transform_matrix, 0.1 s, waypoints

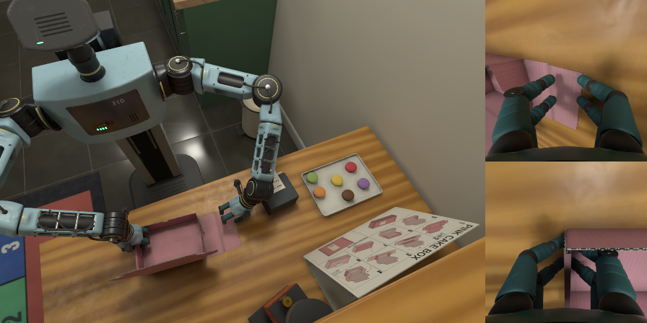R 423 -84 810, 0 0 -100, 10 100 0, 0, tips 19 -7 130, 19 10 130, -19 9 130, -19 -7 130. L 456 247 815, -4 -47 -88, 8 88 -47, 31, tips 18 24 131, 19 -24 132, -19 -23 131, -19 25 131. Base. Camera 731 172 1795, -43 18 -89, 37 93 2
right matrix: -0.995 0.096 0.000 0.423 0.096 0.995 -0.005 -0.084 0.000 -0.005 -1.000 0.810; gripper: 0.000; thumb: 0.019 -0.007 0.130; index: 0.019 0.010 0.130; middle: -0.019 0.009 0.130; ring: -0.019 -0.007 0.130
left matrix: -0.996 0.080 -0.039 0.456 0.089 0.881 -0.465 0.247 -0.002 -0.467 -0.884 0.815; gripper: 0.031; thumb: 0.018 0.024 0.131; index: 0.019 -0.024 0.132; middle: -0.019 -0.023 0.131; ring: -0.019 0.025 0.131
base: 0.000 0.000 0.000

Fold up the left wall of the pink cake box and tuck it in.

right matrix: -0.994 0.105 -0.004 0.423 0.105 0.994 0.002 -0.084 0.004 0.002 -1.000 0.802; gripper: 0.001; thumb: 0.019 0.005 0.124; index: 0.019 -0.007 0.122; middle: -0.019 -0.007 0.121; ring: -0.019 0.010 0.121
left matrix: -0.996 0.076 -0.047 0.455 0.090 0.866 -0.491 0.235 0.003 -0.493 -0.870 0.834; gripper: 0.023; thumb: 0.018 0.020 0.130; index: 0.019 -0.016 0.129; middle: -0.019 -0.017 0.129; ring: -0.019 0.018 0.129
